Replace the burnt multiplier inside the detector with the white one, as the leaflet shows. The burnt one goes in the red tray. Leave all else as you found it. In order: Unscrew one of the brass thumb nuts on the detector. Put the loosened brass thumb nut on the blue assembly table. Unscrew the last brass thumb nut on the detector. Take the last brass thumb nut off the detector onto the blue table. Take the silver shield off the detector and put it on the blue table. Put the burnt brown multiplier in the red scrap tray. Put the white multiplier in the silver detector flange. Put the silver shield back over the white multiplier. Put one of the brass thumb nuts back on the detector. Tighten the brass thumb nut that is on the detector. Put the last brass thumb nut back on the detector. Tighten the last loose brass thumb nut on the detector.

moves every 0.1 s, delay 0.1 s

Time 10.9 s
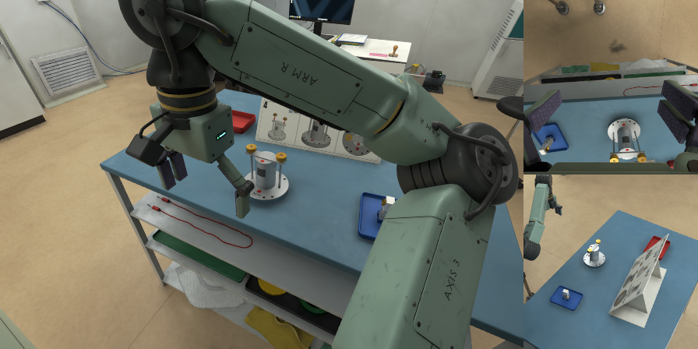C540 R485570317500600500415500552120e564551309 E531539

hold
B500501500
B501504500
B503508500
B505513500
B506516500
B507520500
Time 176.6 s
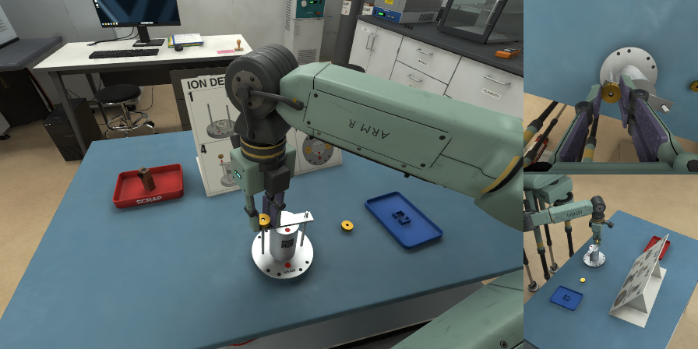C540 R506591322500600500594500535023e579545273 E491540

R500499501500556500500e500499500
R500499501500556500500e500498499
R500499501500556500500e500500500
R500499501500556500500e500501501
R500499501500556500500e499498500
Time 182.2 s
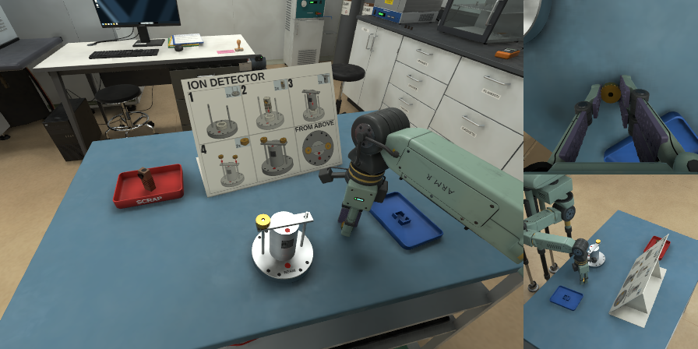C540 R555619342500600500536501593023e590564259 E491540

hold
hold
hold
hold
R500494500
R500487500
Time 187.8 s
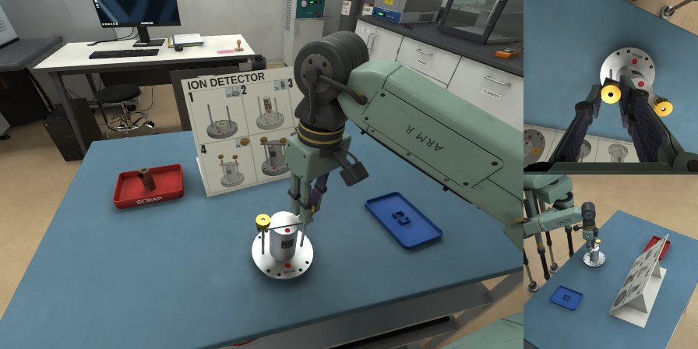C540 R526588327500600500417500445023e586557267 E491540

R500504500
R500505500
R500504500500501500500
R500502500500511500500e499494496
R500501500500523501500
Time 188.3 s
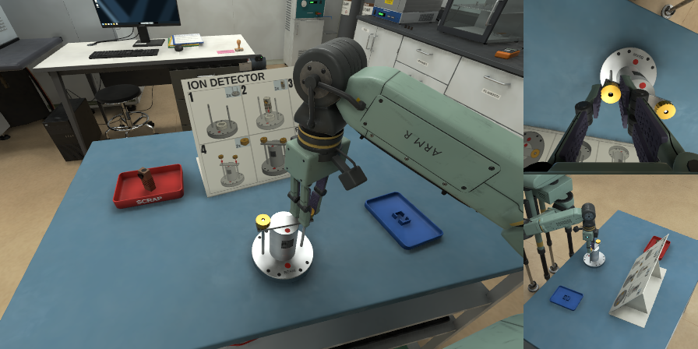C540 R526590327500600500413501450023e586557266 E491540

R500501500500537501500e497481487
R500501500500548500500
R500501500500552500500
R500501500500553501500e496486491
R500501500500553500500e499497498
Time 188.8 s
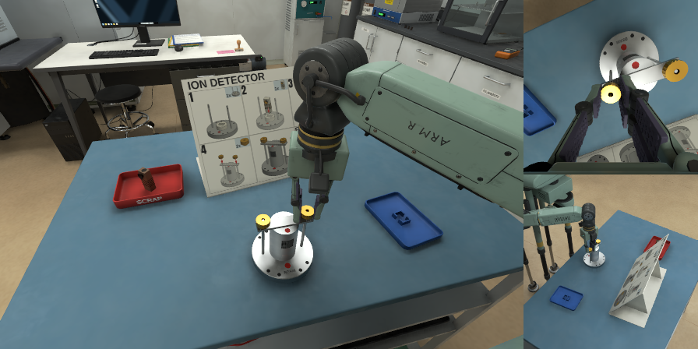C540 R526590327500600500405500532023e584546260 E491540

R500501500500553500500e499497498
R500501500500554500500e500500499
R500501499500553500500e502504501
R500501499500553500500e500500499
R500501499500553500500e500499499
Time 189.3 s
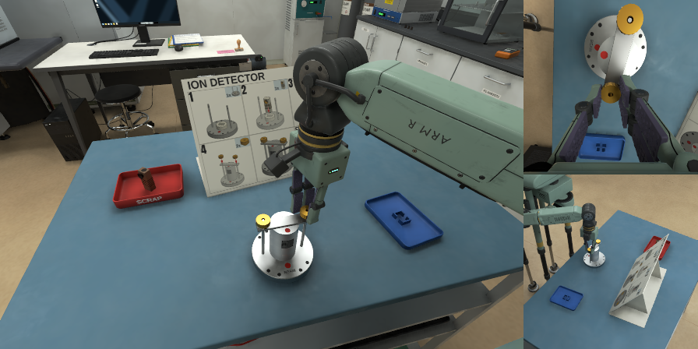C540 R526590327500600500475500597023e584545259 E491540

R500501499500554500500e501502500
R500501499500554500500e501503501
R500501499500554500500e501503501
R499501499500554500500e501502500
R499501500500554500500e500500500
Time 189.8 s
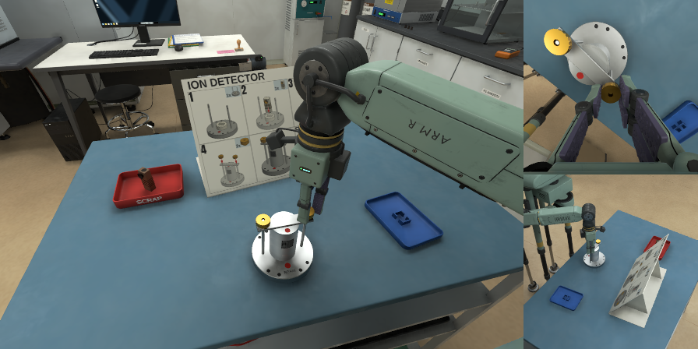C540 R526590327500600500568500573023e584546260 E491540

R499501500500553500500e500500500
R499501500500553500500e501501500
R499501500500552500500e500500500
R499501500500554500500e500500500
R499501500500553500500e500500500
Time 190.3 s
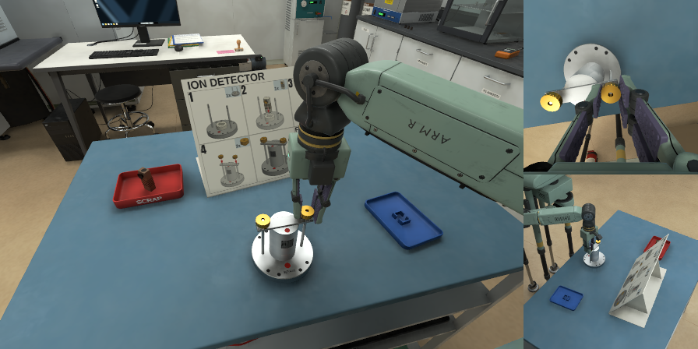C540 R526590327500600500599500483023e584546260 E491540

R499501500500554500500e500501501
R499501500500553500500e500501501
R499501500500553500500e500501501
R499501500500553500500e500500501
R499501500500553500500e500501501
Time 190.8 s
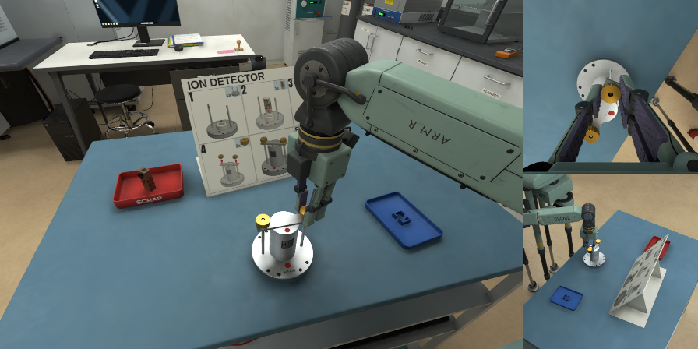C540 R526590327500600500530500405023e584546260 E491540

R500501501500553500500e500501501
R500501501500554500500e500500500
R500501500500549500500e500501501
R500501501500530500500e501503502
R500501501500511500500
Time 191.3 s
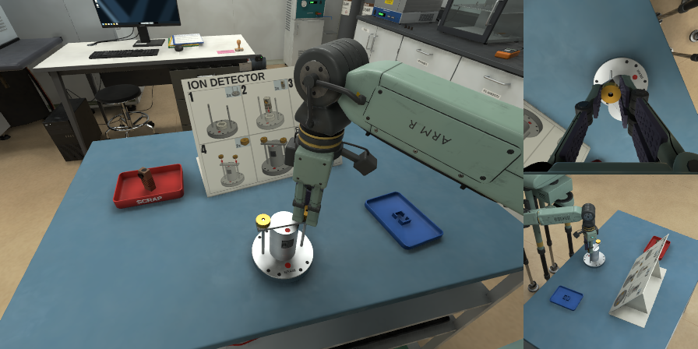C540 R526590327500600500456500410023e584546260 E491540

hold
hold
R500500501500489500514
R500500501500476500509
R500500501500462500500
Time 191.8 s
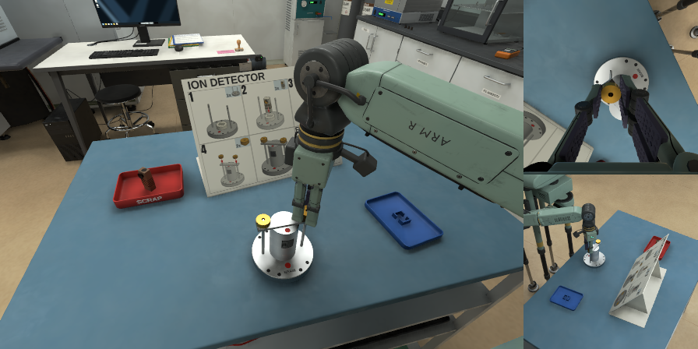C540 R527590327500600500470500405028e585548261 E491540

R499499500500452500500e503512508
R499500500500448500500e502508505
R500500499500446500500e500502502
R500500500500447500500e499496498
R500500500500447500500e500500500
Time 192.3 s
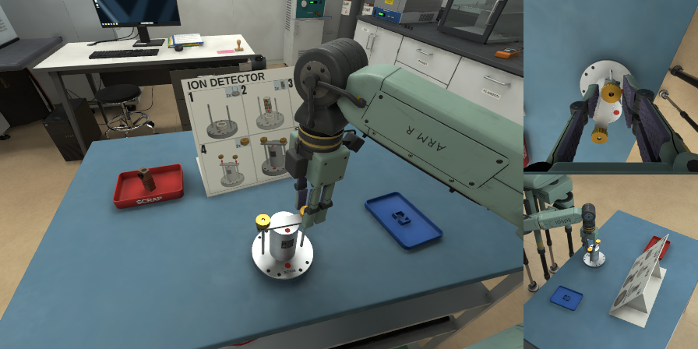C540 R526590327500600500559500420032e586552263 E491540

R500500500500446500500e500501501
R500500500500448500500e500500500
R500500499500448500500e500499499
R500500499500447500500e500499499
R500500500500447500500e500499499
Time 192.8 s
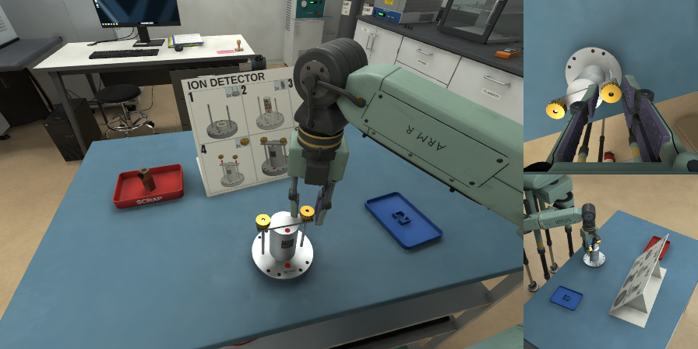C540 R526590327500600500600500506032e586552263 E491540

R500500500500446500500e501503501
R500500500500446500500e501502500
R500500500500447500500e499496498
R500500500500447500500e500499499
R500500500500447500500e500499499
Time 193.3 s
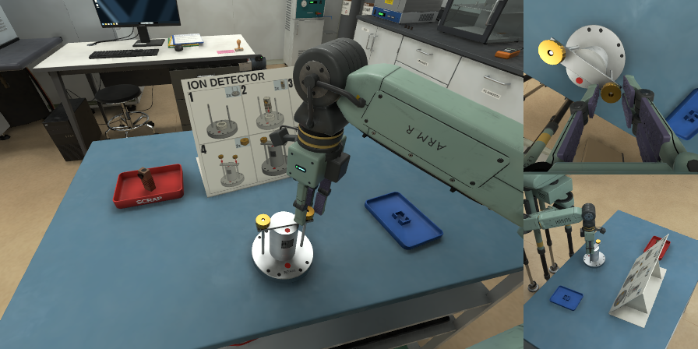C540 R526590327500600500550500587032e586552263 E491540

R500500500500446500500e500498498
R500500499500447500500e501502500
R500500500500448500500e500501500
R500500500500447500500e500502501
R501500500500446500500e500501501
